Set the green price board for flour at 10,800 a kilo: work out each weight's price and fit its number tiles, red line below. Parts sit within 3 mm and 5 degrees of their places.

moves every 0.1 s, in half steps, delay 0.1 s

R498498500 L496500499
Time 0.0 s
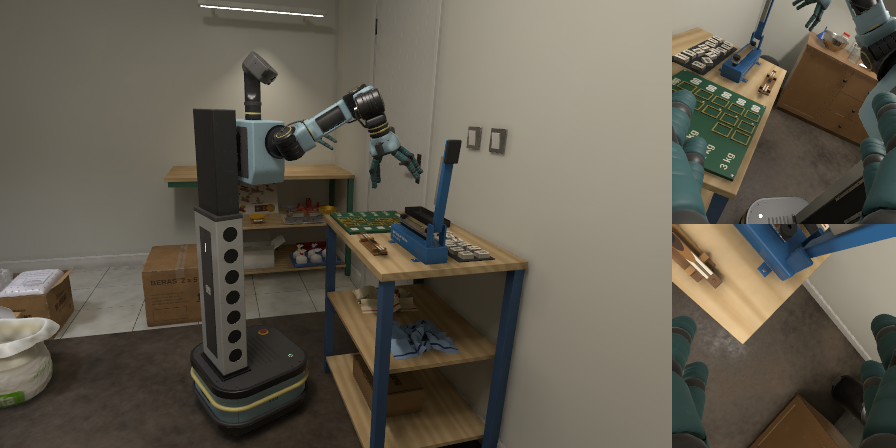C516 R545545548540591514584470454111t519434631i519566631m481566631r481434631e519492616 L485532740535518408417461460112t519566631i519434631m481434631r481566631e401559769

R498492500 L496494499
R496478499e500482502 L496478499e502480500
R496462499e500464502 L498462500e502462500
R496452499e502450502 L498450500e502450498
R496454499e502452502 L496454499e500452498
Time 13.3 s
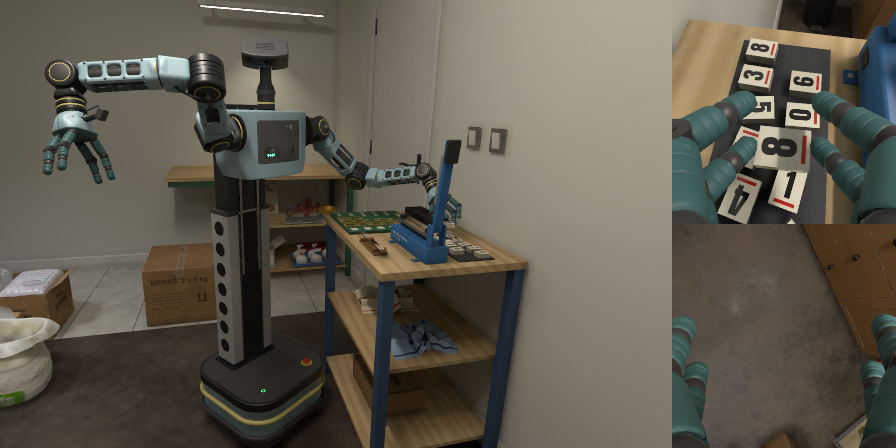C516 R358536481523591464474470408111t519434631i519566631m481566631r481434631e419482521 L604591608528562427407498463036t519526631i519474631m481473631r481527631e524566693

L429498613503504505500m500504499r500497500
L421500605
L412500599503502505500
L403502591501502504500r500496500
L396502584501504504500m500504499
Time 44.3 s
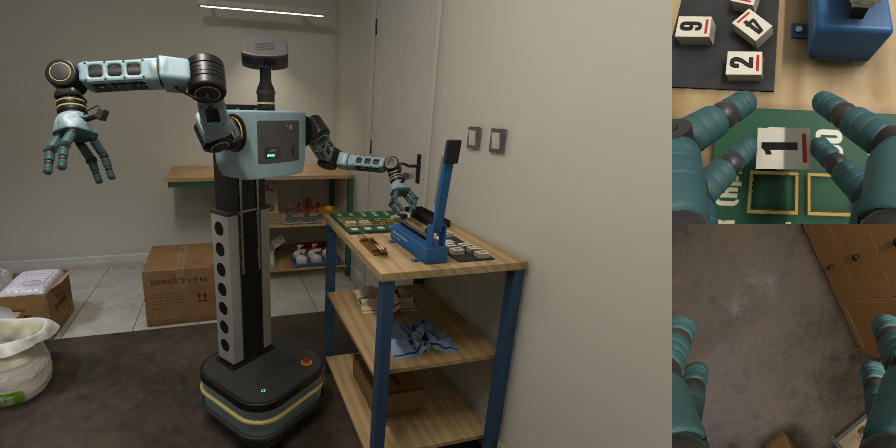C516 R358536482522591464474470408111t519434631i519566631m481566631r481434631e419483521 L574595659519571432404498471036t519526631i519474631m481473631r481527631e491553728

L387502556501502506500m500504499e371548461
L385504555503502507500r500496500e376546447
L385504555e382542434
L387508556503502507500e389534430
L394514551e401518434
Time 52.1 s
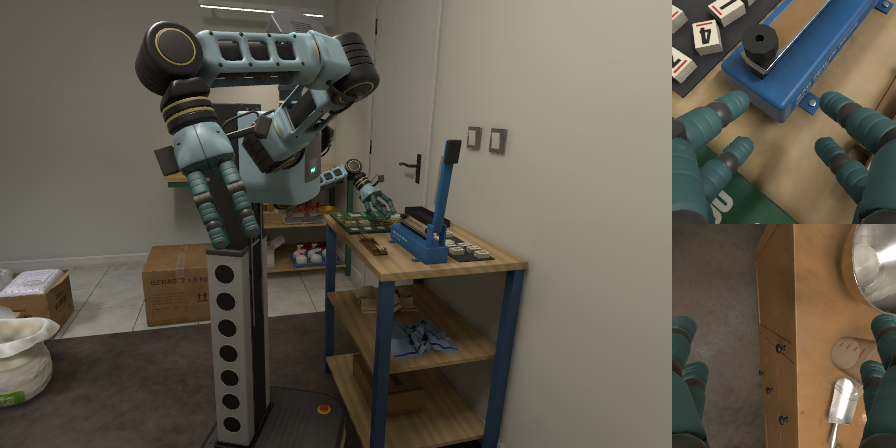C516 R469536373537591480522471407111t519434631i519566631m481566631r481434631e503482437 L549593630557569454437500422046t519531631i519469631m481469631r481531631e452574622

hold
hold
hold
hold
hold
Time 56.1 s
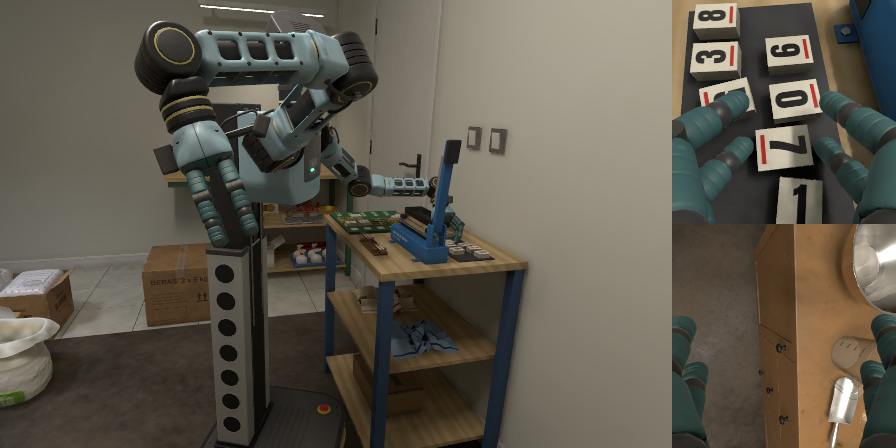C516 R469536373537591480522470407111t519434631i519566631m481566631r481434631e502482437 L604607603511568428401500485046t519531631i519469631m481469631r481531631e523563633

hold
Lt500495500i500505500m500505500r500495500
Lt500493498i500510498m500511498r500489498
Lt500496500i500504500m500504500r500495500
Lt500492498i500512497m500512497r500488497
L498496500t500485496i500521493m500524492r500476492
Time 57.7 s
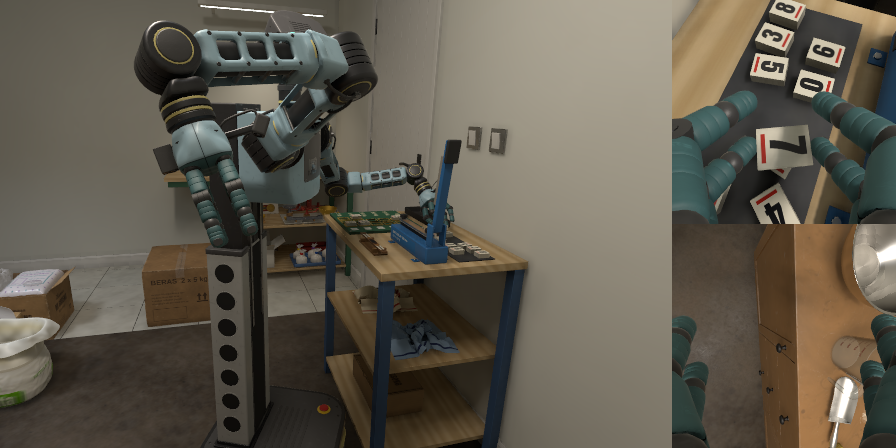C516 R468536373537591480522470407111t519434631i519566631m481566631r481434631e502482437 L600595615545569444421501438035t519526631i519474631m481473631r481527631e502566644

L476492552502428500500
L476494552502428500500
L474494552502428500500r500497499
L474496552502428500500m500504499
L476498552504428501500r500496499
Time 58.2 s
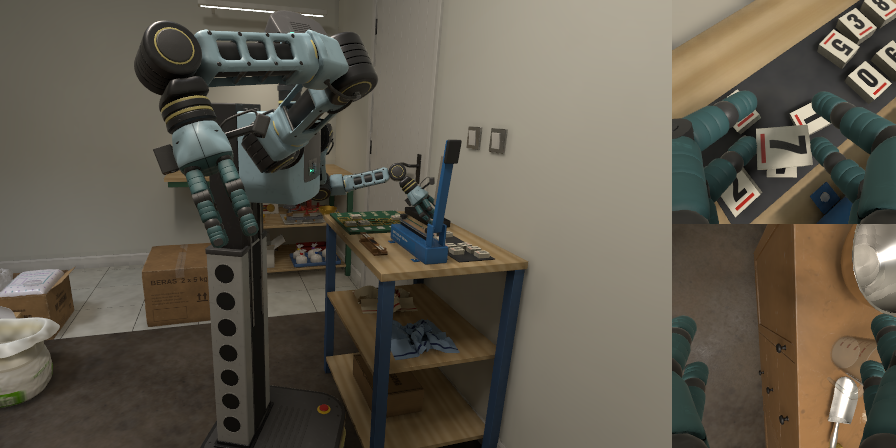C516 R468536373537591480522470407111t519434631i519566631m481566631r481434631e503482437 L595593627567570476464502407035t519526631i519474631m481473632r481527631e485570643

L476498552504428503500
L475500554502428502500
L475500554502428502500m500504499
L475502554502426502500
L474502552501426504500
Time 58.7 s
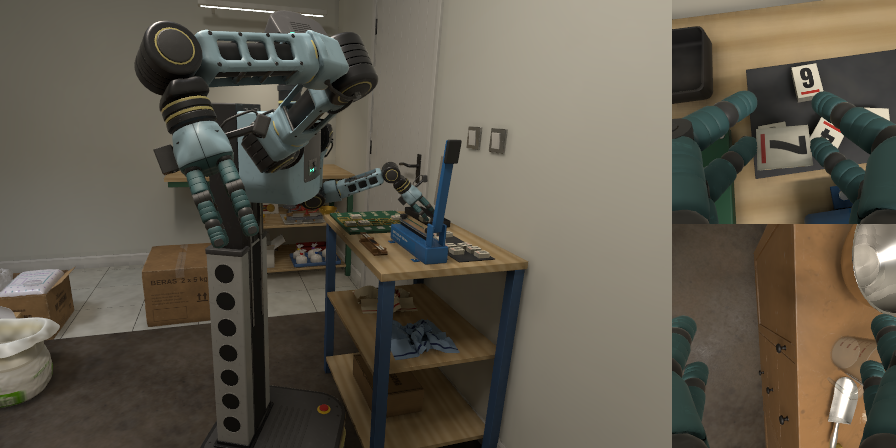C516 R469536373537591480522470407111t519434631i519566631m481566631r481434631e503483437 L591593638570571510512503401035t519526631i519474631m481473631r481527631e479576635

L474502552501426504500
L474502552501428504500
L476504552501428504500m500505498r500495499e543514468
L474504552499428504500e548510473
L474506552499426504500e554506476
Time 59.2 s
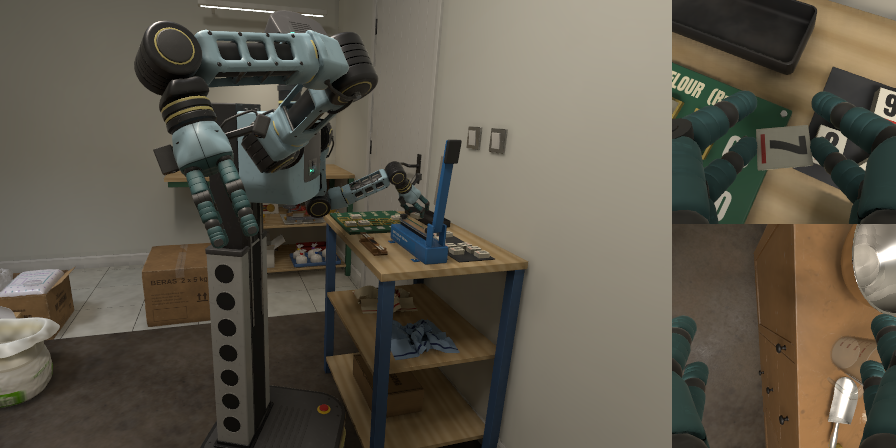C516 R469536373537591480522470407111t519434631i519566631m481566631r481434631e503482437 L585593650553572545561504421035t519526631i519474631m481474631r481527631e485582625

L474506552499426504500
L474508552499428504500
L474510552499428504500m500505499
L474512552499428504500e573498461
L474514550499428504500m500505500r500494499e582496443
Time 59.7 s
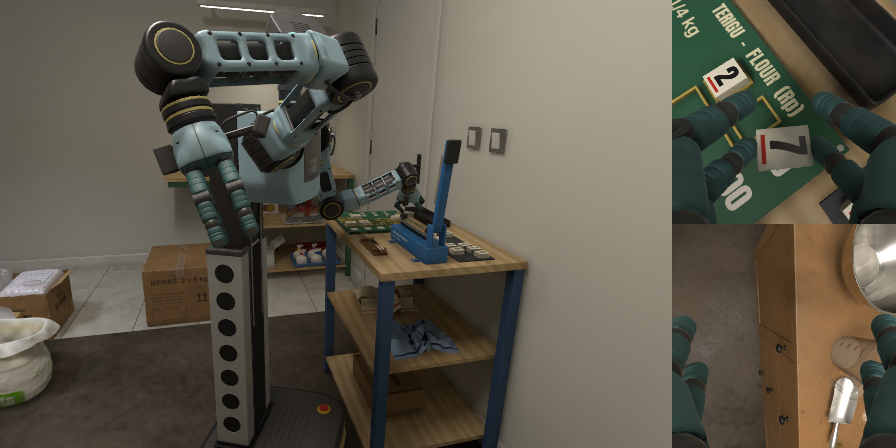C516 R469536373537591480522470407111t519434631i519566631m481566631r481434631e503482437 L578595664517573566595505469035t519526631i519474631m481474630r481527631e496582620

L477518544497434504500e584492435
L479522537497442504500e577486441
L484528528497456504500e560484453
L488528518500470502500e544486464
L494522509500484502500m500506499e527490477
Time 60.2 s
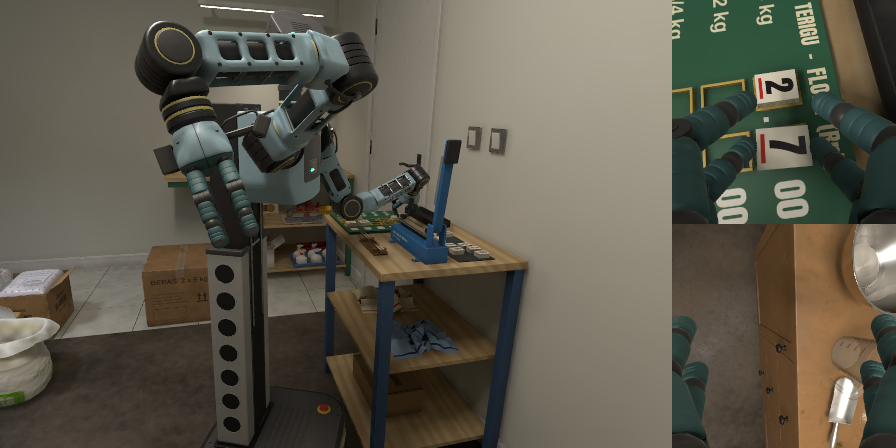C516 R469536373537591480522470407111t519434631i519566631m481566631r481434631e503482437 L572599673486574566599506513035t519526631i519474631m481473631r481526631e512581609

hold
hold
hold
hold
L500506500496502499500r500494498
L500512500493504497500m500507498
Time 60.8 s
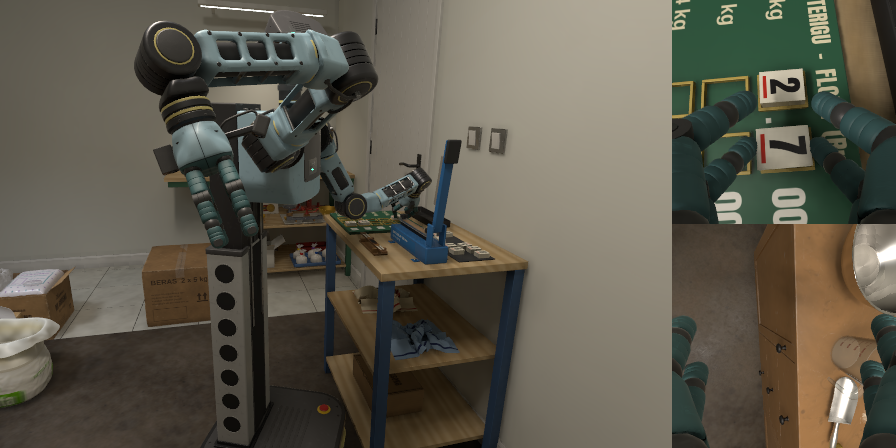C516 R468536373537591480522470407111t519434631i519566631m481566631r481434631e502482437 L572601674483574565598507518035t519526631i519474631m481473631r481526631e515580606

L500516500
L498514502
L499508504r500494499
L501504506
L501504504505500497500
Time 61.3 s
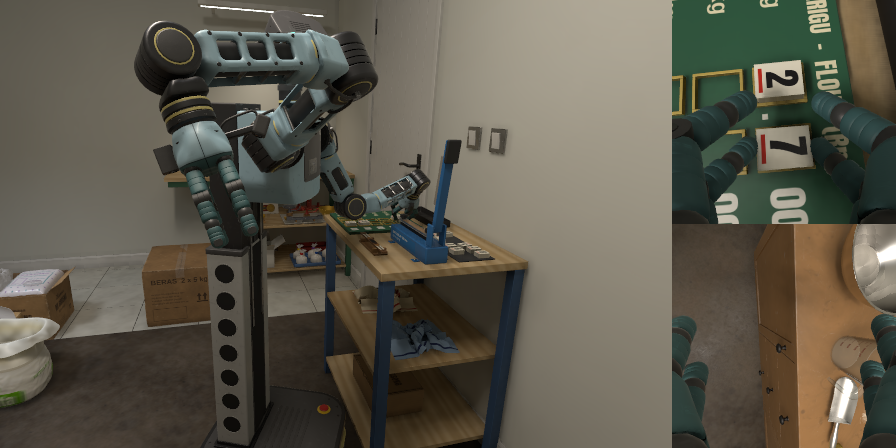C516 R468536373537591480522470407111t519434631i519566631m481566631r481434631e503482437 L572604674485576563598506516035t519526631i519474631m481474631r481527631e514580605

L498504500511500494500r500493499
L497506495516500491500m500507499
L495506493516500491500
L497504495511500494500
hold
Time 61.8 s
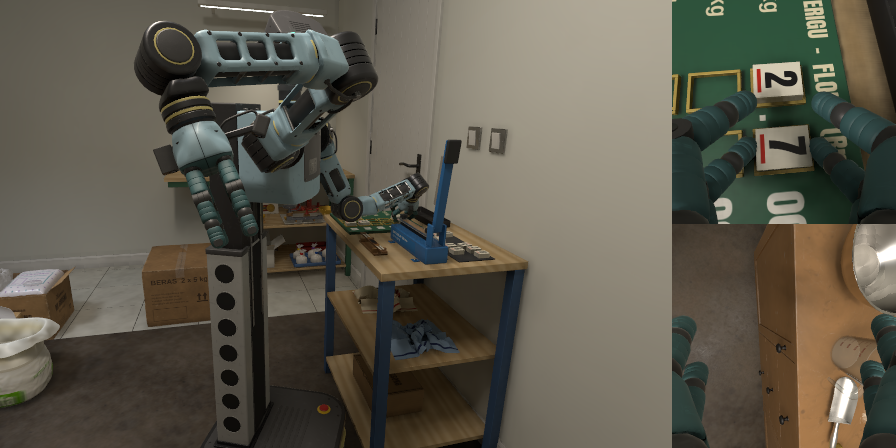C516 R468536373537591480522470407111t519434631i519566631m481566631r481434631e503482437 L572605673488571569599500517035t519526631i519474631m481473631r481526631e511582604

hold
hold
hold
Lm500508498
L497500504
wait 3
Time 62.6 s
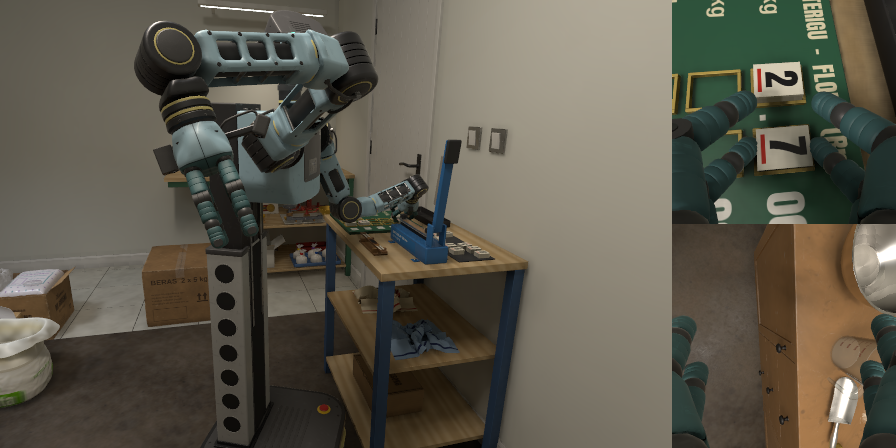C516 R468536373537591480522470407111t519434631i519566631m481566631r481434631e503482437 L572605674489570570599499517035t519526631i519474631m481474631r481526631e510582604

Lt500505500i500494500m500503499r500499499
Lm500502499r500500499
Lt500505500i500495500m500501499r500501499
Lm500500499
Lm500499500r500501500
L500498502m500499500r500501500
L500492502m500498500r500502500
L498480500r500503500
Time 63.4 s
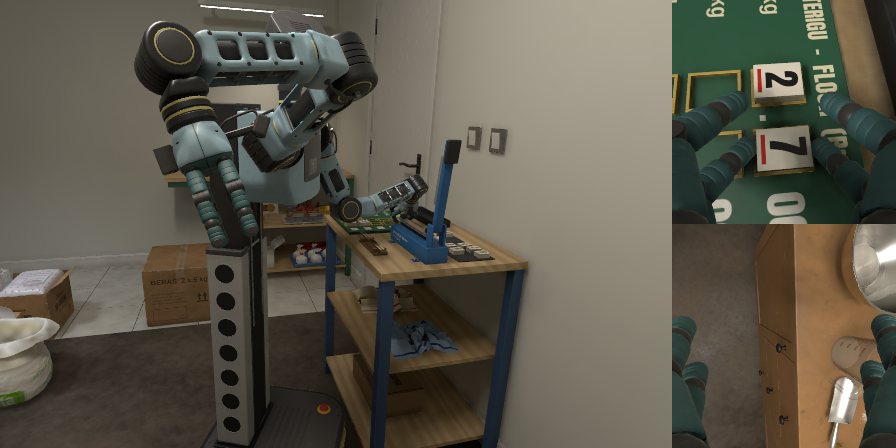C516 R468536373537591480522470407111t519434631i519566631m481566631r481434631e503482437 L572605674489570570599499517046t519531631i519469631m481472630r481528630e510582604

L501466496500502500500m500497500
L511460476498510500500m500498501r500502501
L524460452494520499500
L537470426490530500500
L547480407488536500500e497504471
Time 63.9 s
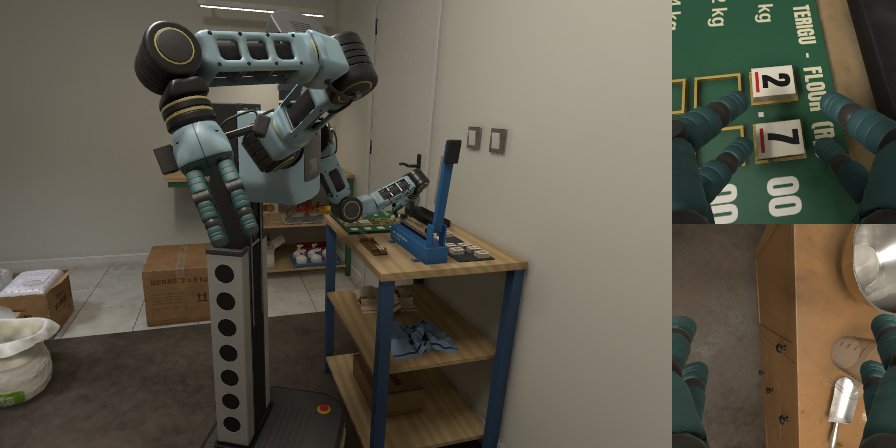C516 R468536373537591480522470407111t519434631i519566631m481566631r481434631e503482437 L573600671491571570599499513046t519531631i519469631m481470631r481531631e511582602

L550490398487540502500
L553496394487542502500
L553502394485542503500
L553510396485542503500
L549518406487538504500
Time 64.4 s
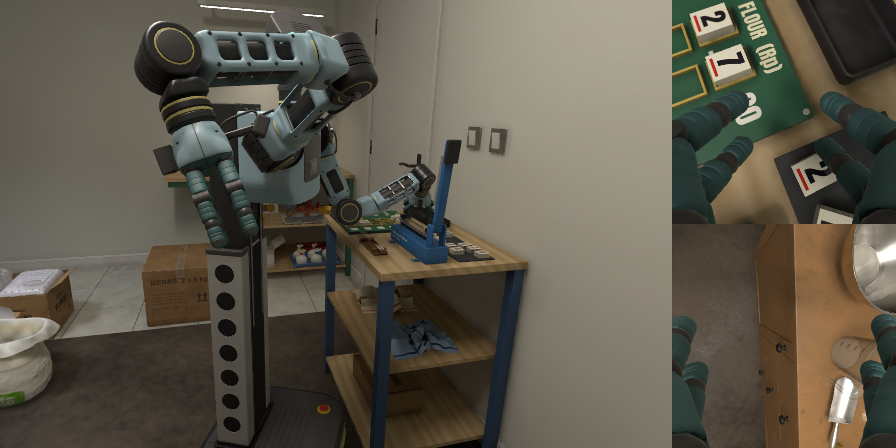C516 R468536373537591480522470407111t519434631i519566631m481566631r481434631e503482437 L585596648511577563598500482046t519531631i519469631m481469631r481531631e511582595

L542526421489534502500
L529532443492524500500
L517534465494516501500e493502497
L507526483
hold
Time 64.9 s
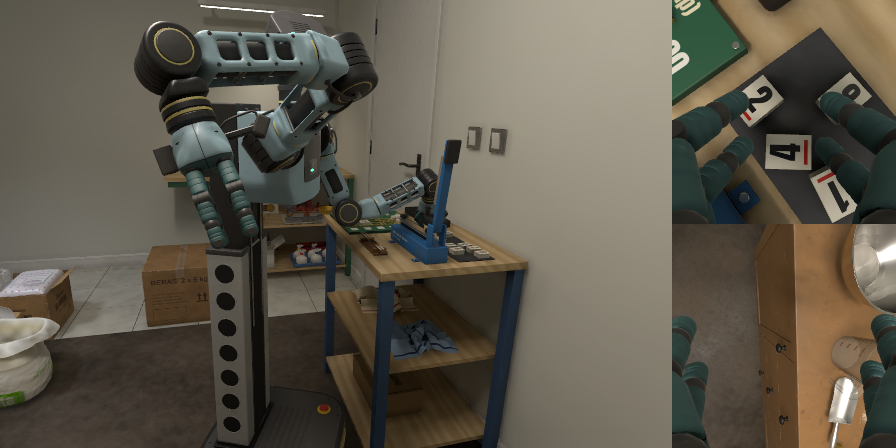C516 R468536373537591480522470407111t519434631i519566631m481566631r481434631e502482437 L594602631523582553592500460046t519531631i519469631m481469631r481531631e511582590

hold
hold
hold
L498508502
L498514502
L498518502
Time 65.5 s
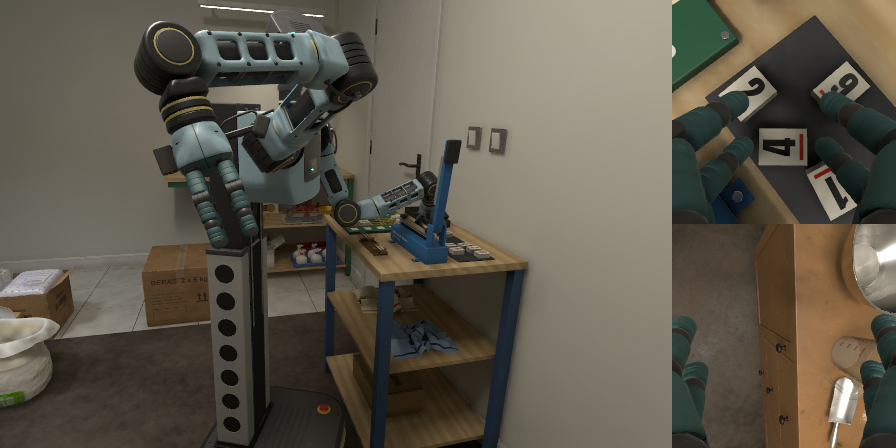C516 R468536373537591480522470407111t519434631i519566631m481566631r481434631e503482437 L595604630523582552591500459046t519531631i519469631m481469631r481531631e510582590

L498516502
L498514502
L497510504
hold
hold
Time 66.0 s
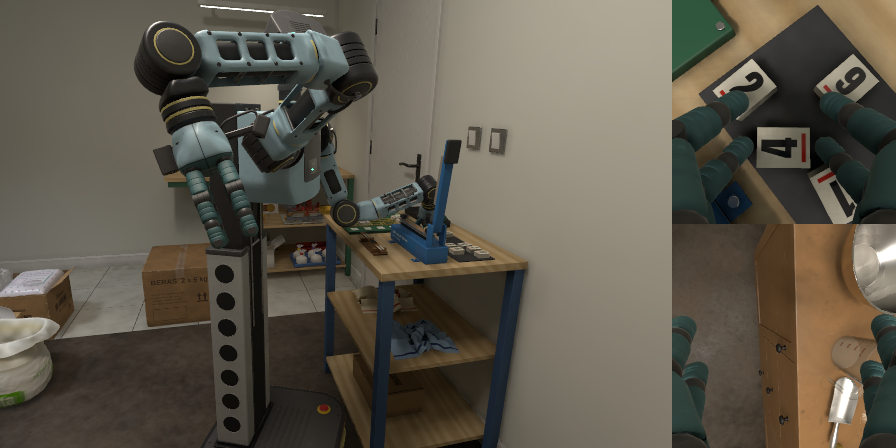C516 R468536373537591480522470407111t519434631i519566631m481566631r481434631e503482437 L595607630523582552591500459046t519531631i519469631m481469631r481531631e509583590

hold
Lt500495500i500505500m500505500r500495500
hold
Lr500495500
Lt500495499i500509498m500510498r500490498
L500498502t500489497i500518495m500518495r500482495
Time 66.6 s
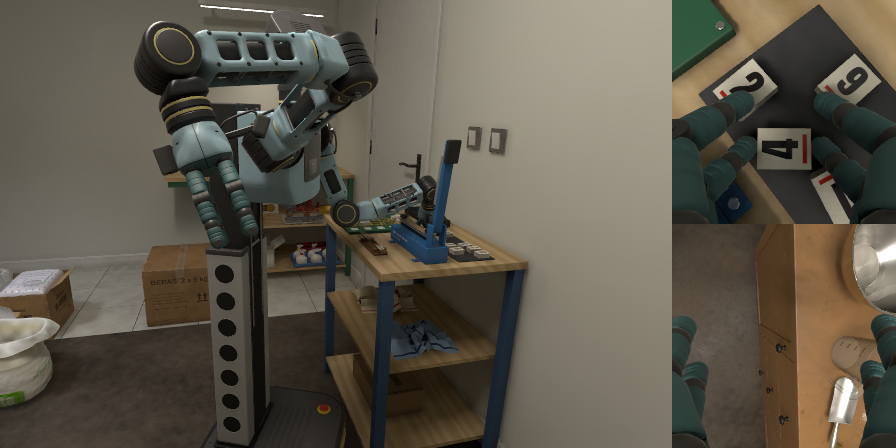C516 R468536373537591480522470407111t519434631i519566631m481566631r481434631e503482437 L594607630523582552591500459039t519527631i519472631m481473631r481528631e509583590

L500484502t500500501i500499500m500501499r500499499
L497468504500504500500t500503501i500495501
L495458515502518500500
L492460531502536500500m500501500r500498500
L489470547502556500500
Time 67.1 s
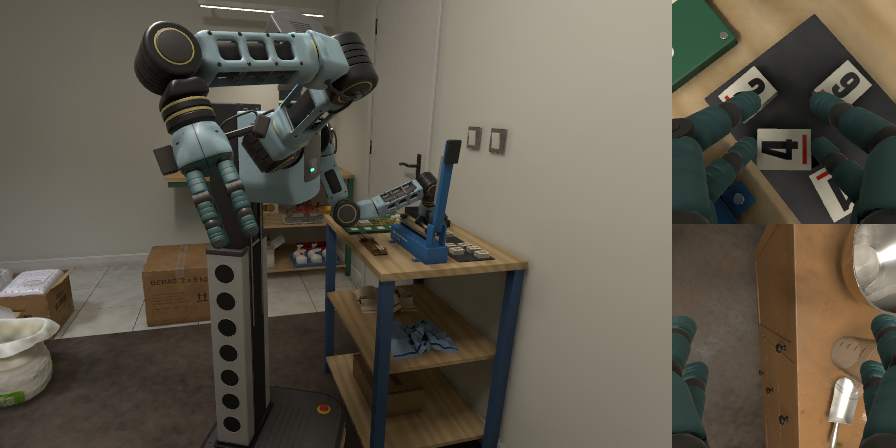C516 R469536373537591480522470407111t519434631i519566631m481566631r481434631e503482437 L594603631525582552590500456033t519525631i519476630m481473631r481527631e509583590

L487478555502568498500e451518564
L483486556504574499500e443514573
L480490553504574499500m500502500e442510576
L476494550504574499500r500497500
L474496548502574498500m500503500
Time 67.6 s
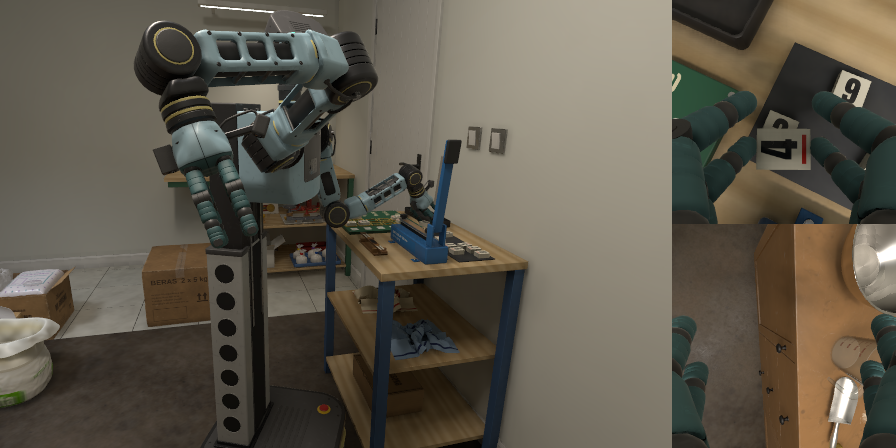C516 R468536373537591480522470407111t519434631i519566631m481566631r481434631e502482437 L592599641546581536560502420036t519526631i519474631m481473631r481527631e499586603

L472496548502576498500
L469496545503576496500
L465498542501576496500
L463498542501576496500m500504499
L462498539501576496500r500497499
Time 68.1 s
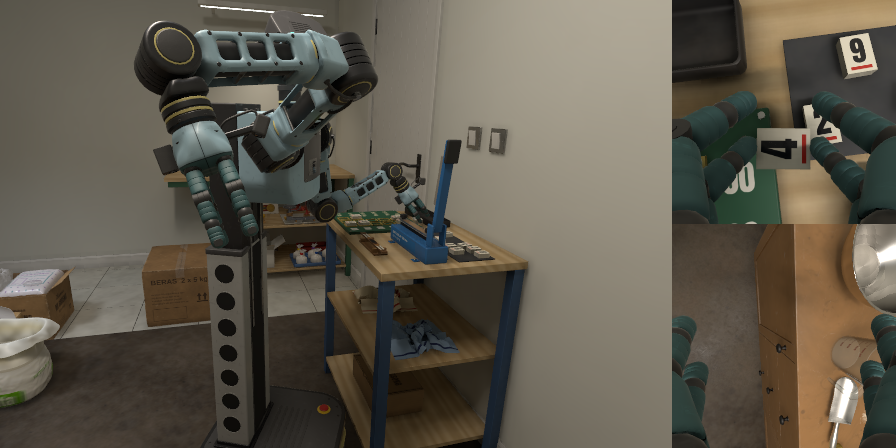C516 R468536373537591480522470407111t519434631i519566631m481566631r481434631e503482437 L587598649559580511513504401036t519526631i519474631m481473632r481527631e489584619

L458498537501576496500
L455500534501574496500
L453500534501574496500r500496499
L451500533501576496500
L447502531501576496500m500504499
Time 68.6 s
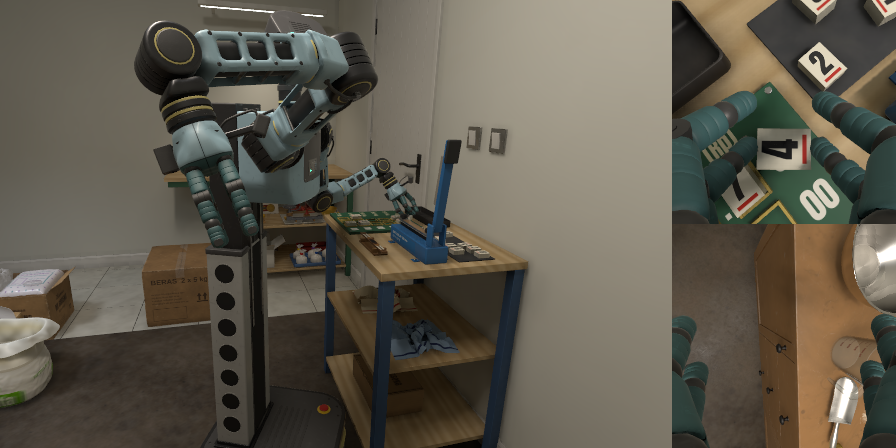C516 R468536373537591480522470407111t519434631i519566631m481566631r481434631e503482437 L578598657557578474453505412036t519526631i519474631m481474631r481527631e485578633

L445504530498576498500
L444504528498574498500
L446506524498570498500e509446557
L449508521498562498500r500495499e502442555
L458512516500548498500e497446548
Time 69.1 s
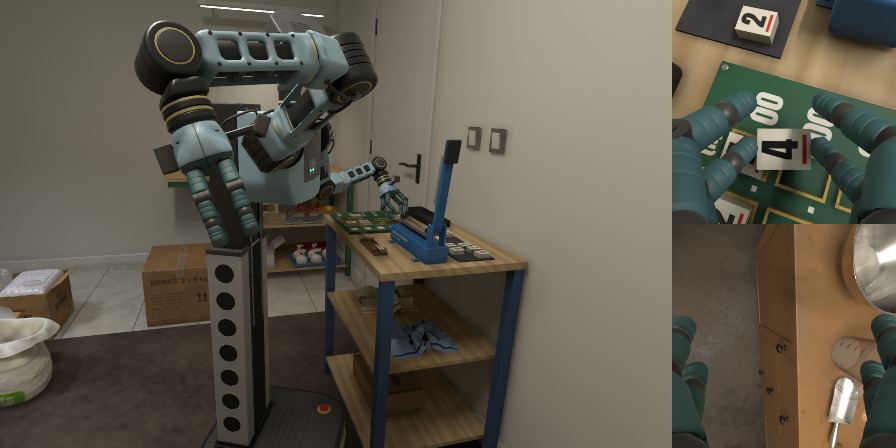C516 R469536373537591480522470407111t519434631i519566631m481566631r481434631e503483437 L566599663536577447413507451036t519526631i519474631m481474631r481527631e487568645

L467514512500536498500e500462531
L480510506
L489506502500510500500
hold
Lm500505499
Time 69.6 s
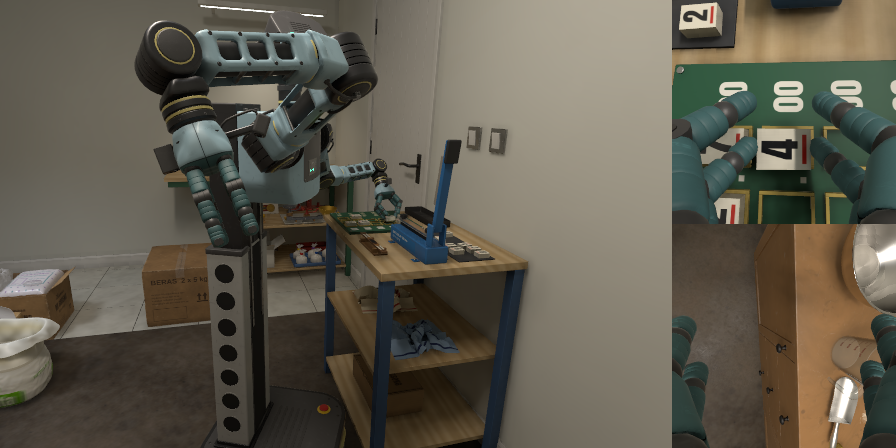C516 R469536373537591480522470407111t519434631i519566631m481566631r481434631e503483437 L559601665523576439404508474036t519526631i519474631m481474631r481527631e487560651

hold
Lr500494499
hold
hold
L498498498
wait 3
L498504500498500498500
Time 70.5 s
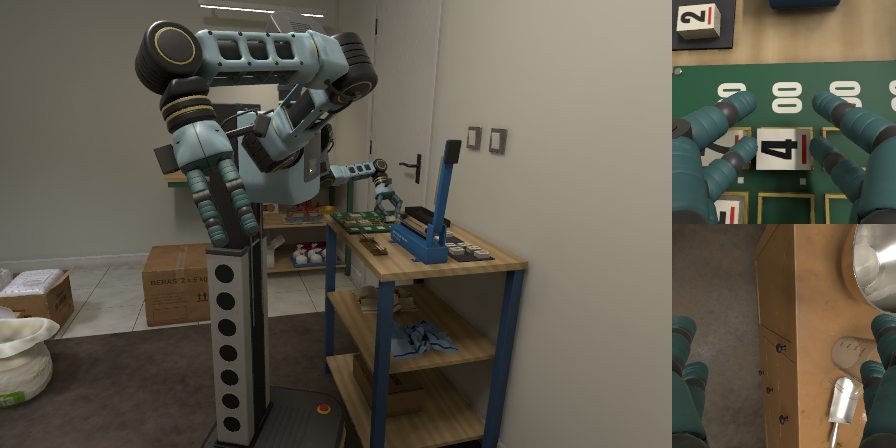C516 R469536373537591480522470407111t519434631i519566631m481566631r481434631e503483437 L559601665522576439404508474036t519526631i519474631m481474631r481526631e487561651

L496510499497500495500
L496514499497500495500m500506499
L498512500r500494499
L496508501
L493504503
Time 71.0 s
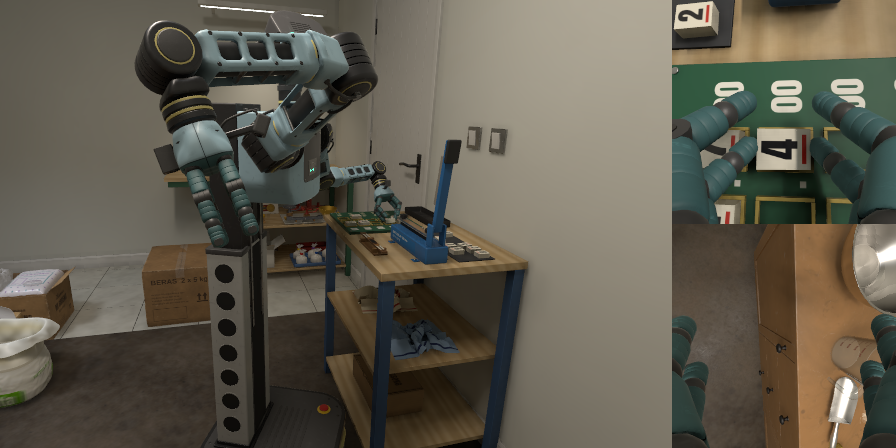C516 R469536373537591480522470407111t519434631i519566631m481566631r481434631e503483437 L559604665524575438404509474036t519526631i519474631m481474631r481526631e487561651

L494504501503500505500
L498504500506500509500
L503506496509500514500
L505506497511500514500
hold
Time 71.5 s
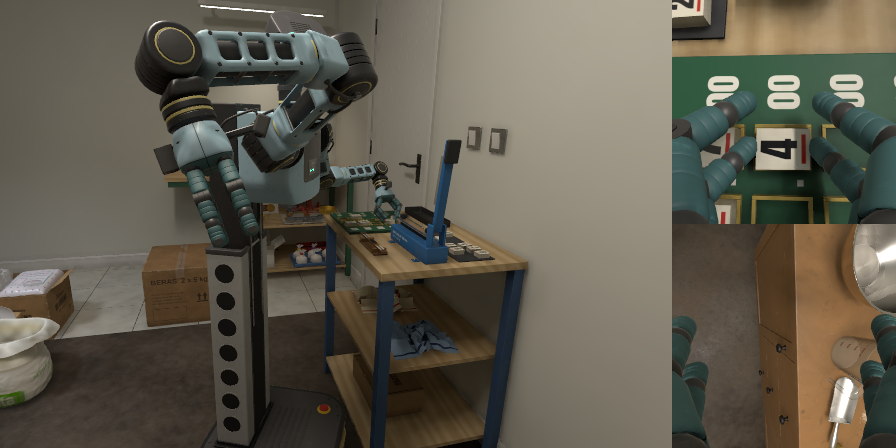C516 R469536373537591480522470407111t519434631i519566631m481566631r481434631e503482437 L559605665519578441403505475036t519526631i519474631m481473631r481526631e487561651

L500500498503500505500
Lm500507498
hold
hold
Lt500505500i500495500m500501499r500500499
Lm500500499r500501499
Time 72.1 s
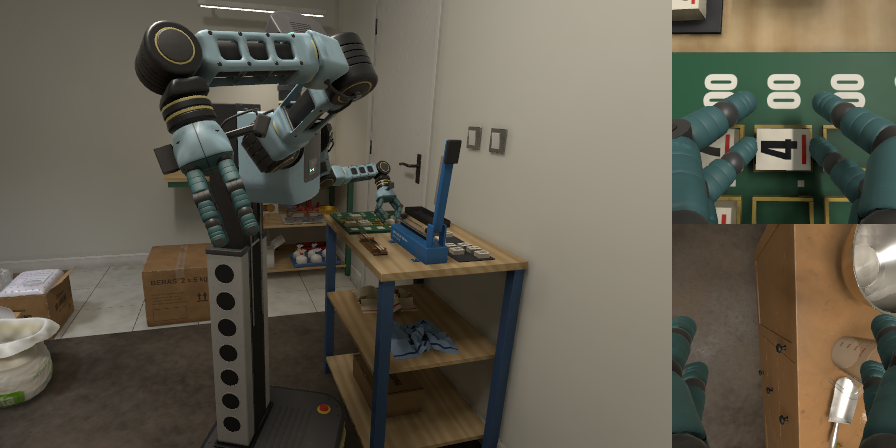C516 R469536373537591480522470407111t519434631i519566631m481566631r481434631e503483437 L559605664517580443403502475036t519526631i519474631m481474631r481526631e488560651

Lm500500499r500502499
Lm500499499
Lm500499500r500502500
L498496500m500498500r500503500
L498486500
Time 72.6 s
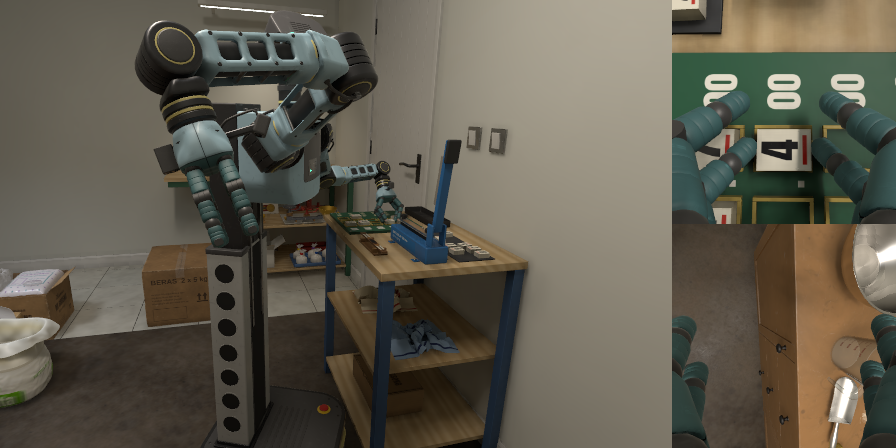C516 R469536373537591480522470407111t519434631i519566631m481566631r481434631e503483437 L559605664517580443403502475045t519531631i519470631m481473630r481528630e488560651

L500470498m500497501r500502501
L515462487e499480514
L539460467498500500500e511478514
L562470445496498499500
L582478426494498499500
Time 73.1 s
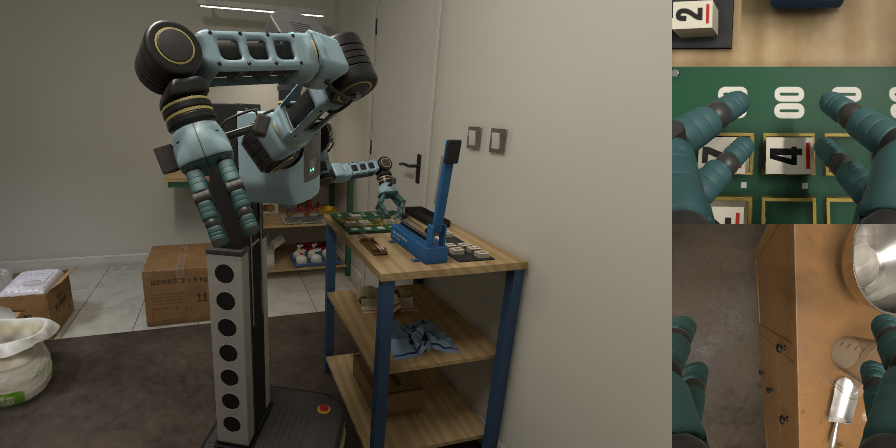C516 R469536373537591480522470407111t519434631i519566631m481566631r481434631e503482437 L561601663517580443403502475045t519531631i519470631m481470631r481531631e488558653

L592486416492498498500
L595490408492498498500
L594492406493496497500
L590496403494496497500
L586496401494496497500
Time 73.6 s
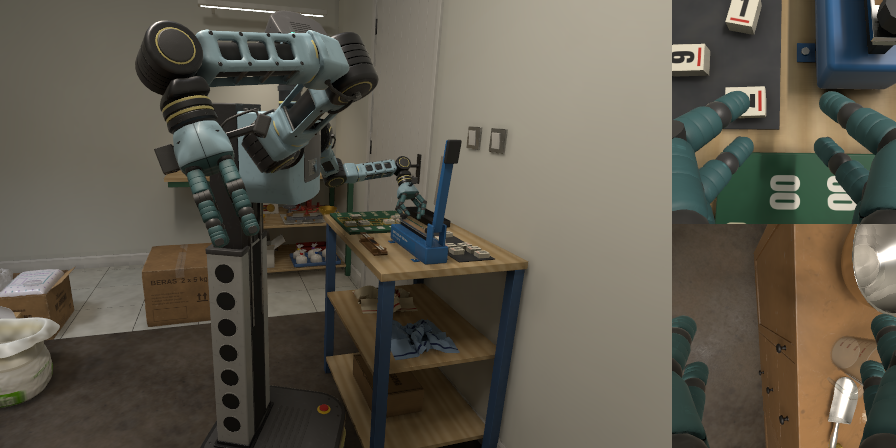C516 R469536373537591480522470407111t519434631i519566631m481566631r481434631e503483437 L581597644517578439404500473045t519531631i519470631m481469631r481531631e500558651

L585498396493496497500
L583498396493496497500
L580498393493496497500
L576498390493496497500
L573498388
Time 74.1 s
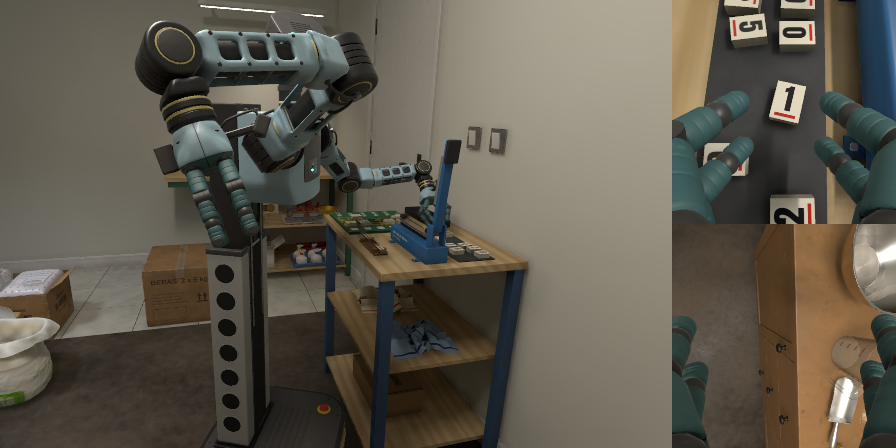C516 R469536373537591480522470407111t519434631i519566631m481566631r481434631e503483437 L600597623520575436404500471045t519531631i519470631m481469631r481531631e514561642

L569498385494498497500
L567498385493498497500
L564500382493496497500
L562502382493496497500
L555508384494496497500
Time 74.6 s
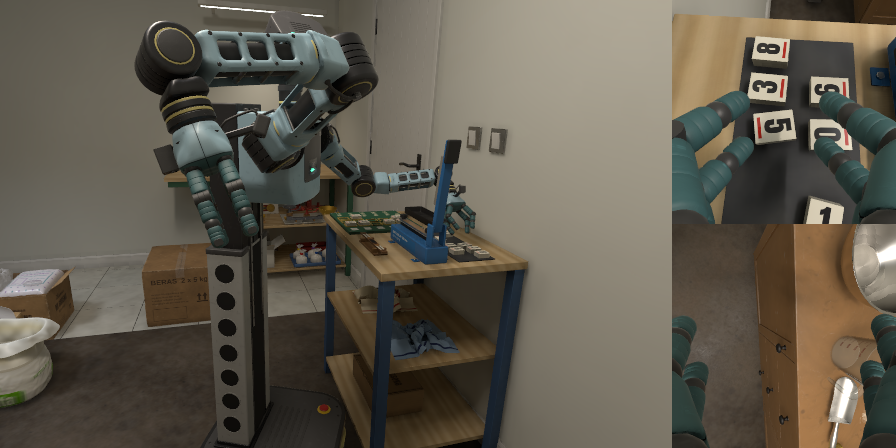C516 R469536373537591480522470407111t519434631i519566631m481566631r481434631e502483437 L614597601521572434405500470045t519531631i519470631m481469631r481531631e527562629

L547514393494498497500
L535522413496498497500
L524528437
L513526464498498498500
L505516483
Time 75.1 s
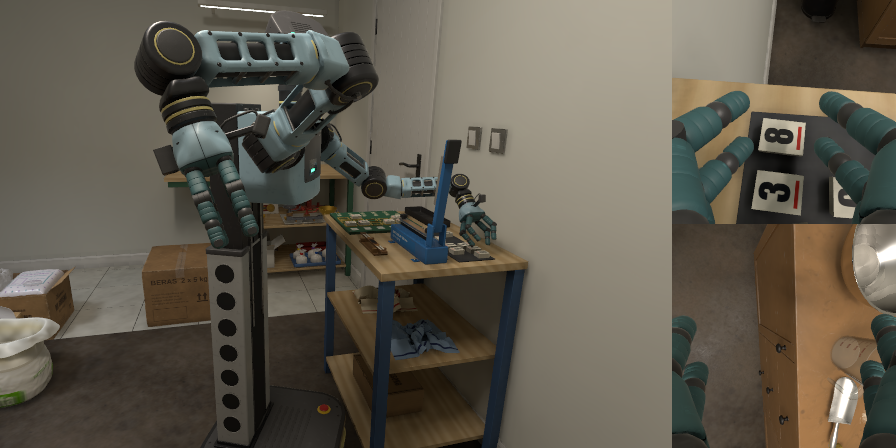C516 R469536373537591480522470407111t519434631i519566631m481566631r481434631e502482437 L624600578523569431405500468045t519531631i519470631m481469631r481531631e535561616

hold
L498500500
hold
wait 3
L497498504
hold
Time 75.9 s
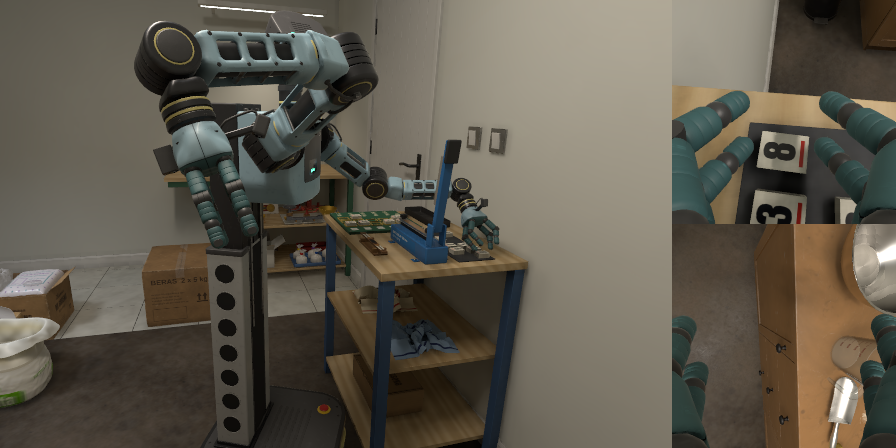C516 R468536373537591480522470407111t519434631i519566631m481566631r481434631e502482437 L626603575524568431406500467045t519531631i519470631m481469631r481531631e536561614

hold
hold
L498506502
L497514504
L498518502
L498516502
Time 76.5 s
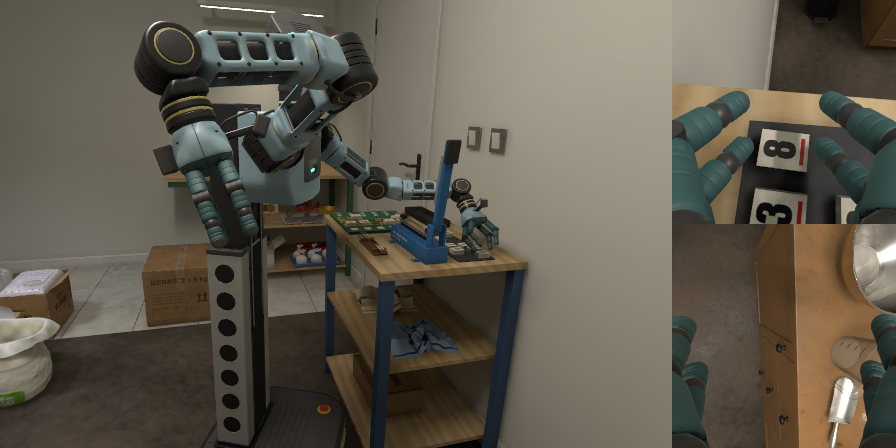C516 R468536373537591480522470407111t519434631i519566631m481566631r481434631e502482437 L626604575524568431406500467045t519531631i519470631m481469631r481531631e536561614

L498512502
L500508502
L500504502
hold
hold
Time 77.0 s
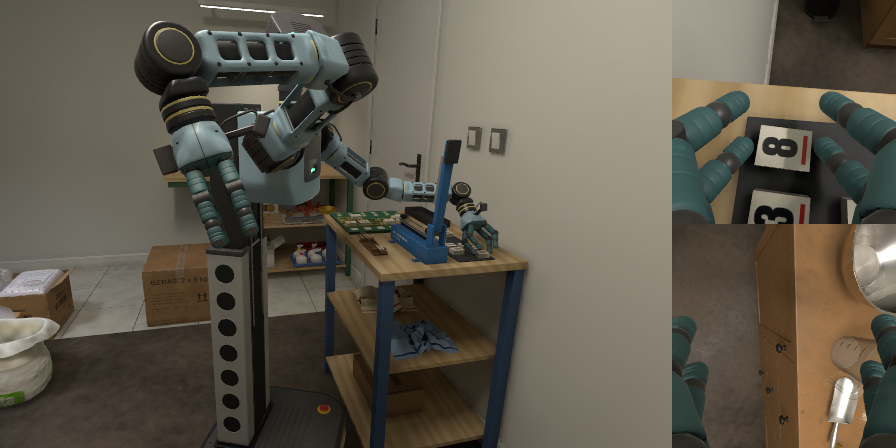C516 R468536373537591480522470407111t519434631i519566631m481566631r481434631e502482437 L626607575524568431406500467045t519531631i519470631m481469631r481531631e536561613

hold
Lt500498500i500504500m500504500r500496500
Lt500488498i500517497m500518496r500482496
Lt500497500i500505500m500505499r500495499
Lt500487497i500518495m500519494r500481494
L498490502t500502501i500495501m500500501r500499500
L498474502m500500501
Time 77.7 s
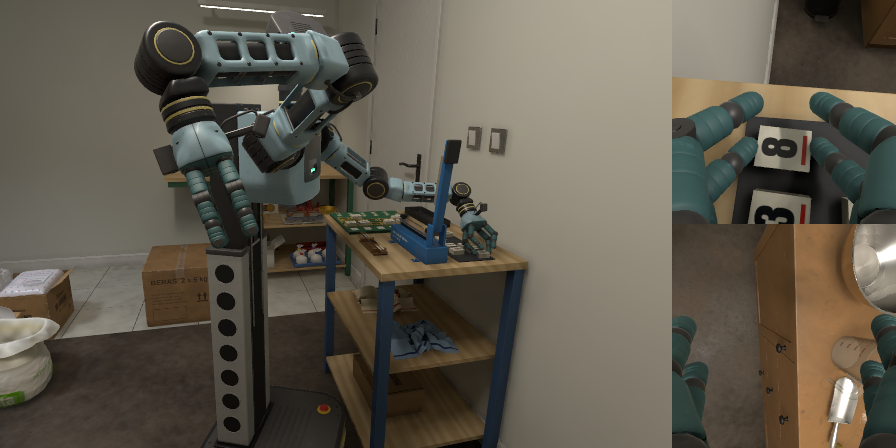C516 R468536373537591480522470407111t519434631i519566631m481566631r481434631e502482437 L626607575524568431406500467028t519524630i519480630m481474630r481526631e536561613

L493458515r500500501
L487448538
L476450571500500500500i500498501m500502500
L466460599m500503500r500498500
L457474616502500498500
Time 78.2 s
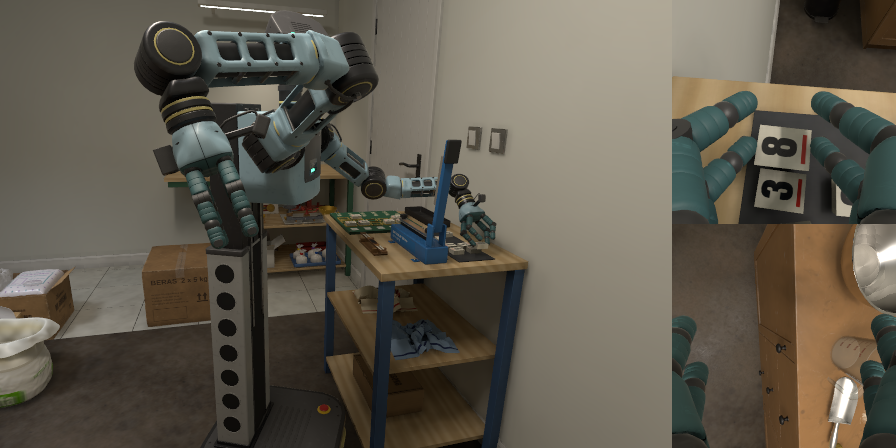C516 R469536373537591480522470407111t519434631i519566631m481566631r481434631e502482437 L624599580525569431406501467035t519525631i519475631m481473632r481527632e534561618

L450484623m500503499r500497499
L446492622502500498500
L442496621502502498500
L436498620r500497499
L432498617504502499500m500503499
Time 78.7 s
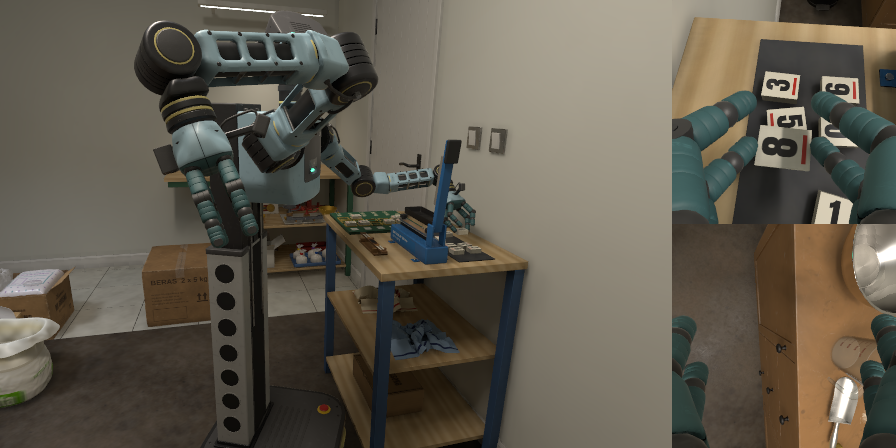C516 R468536373537591480522470407111t519434631i519566631m481566631r481434631e502482437 L614595606526569433406502467035t519526631i519474631m481473631r481527631e524562632

L427500614r500496499
L423500611
L418500608502500500500
L414500606504500499500m500504499e434484548
L409500601
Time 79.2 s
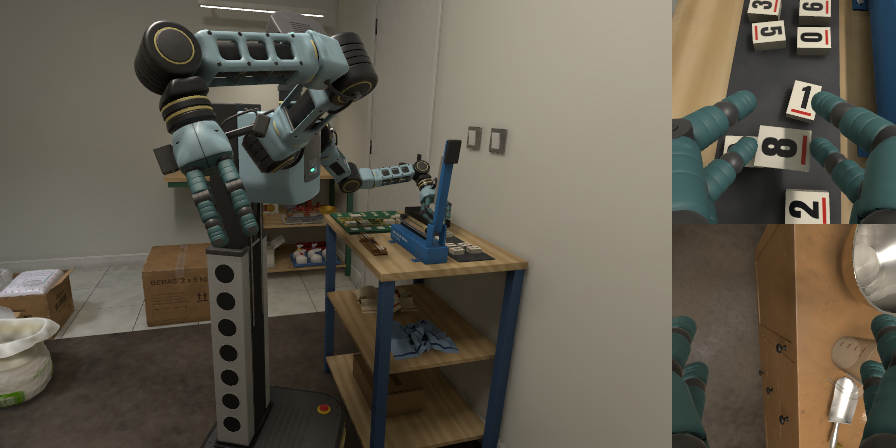C516 R468536373537591480522470407111t519434631i519566631m481566631r481434631e502482437 L599595631526570434406504467035t519526631i519474631m481473631r481527631e512561643

L406500598r500496499
L401500593502502500500m500504500
L397500590504502501500
L394502585504500499500r500495499
L392502583504500499500
